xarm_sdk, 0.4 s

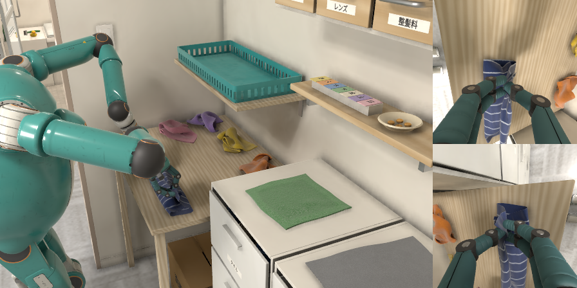R 428 -125 83, 43 0 -90, -90 0 -43, 0, tips 0 -7 143, 12 5 145, -12 4 145. L 423 108 89, 43 0 -90, 90 1 43, 0, tips 0 7 146, 12 -5 147, -12 -5 147. Base. Camera 87 -1371 868, 34 84 -43, 92 -39 -3
right.set_servo_cartesian([428.3, -125.2, 82.7, -154.5, -0.2, -90.2])
right.set_gripper_position(0)
right.move_thumb(0.0, -6.9, 143.3)
right.move_index(11.5, 4.7, 145.2)
right.move_middle(-11.5, 4.1, 144.9)
left.set_servo_cartesian([423.1, 108.4, 88.7, 154.8, 0.0, 90.5])
left.set_gripper_position(0)
left.move_thumb(0.0, 6.6, 145.9)
left.move_index(11.5, -4.8, 147.1)
left.move_middle(-11.5, -4.5, 147.2)
base.move(0.0, 0.0, 0.0)

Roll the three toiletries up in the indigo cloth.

right.set_servo_cartesian([406.8, -123.8, 60.8, -151.7, -0.2, -90.2])
right.set_gripper_position(1)
right.move_thumb(0.0, 3.8, 138.1)
right.move_index(11.5, -4.3, 141.1)
right.move_middle(-11.5, -4.8, 140.7)
left.set_servo_cartesian([399.9, 109.2, 61.8, 151.9, 0.1, 90.5])
left.move_thumb(0.0, -11.7, 136.2)
left.move_index(11.5, 9.7, 140.2)
left.move_middle(-11.5, 10.0, 140.3)
base.move(0.0, 0.2, 0.0)
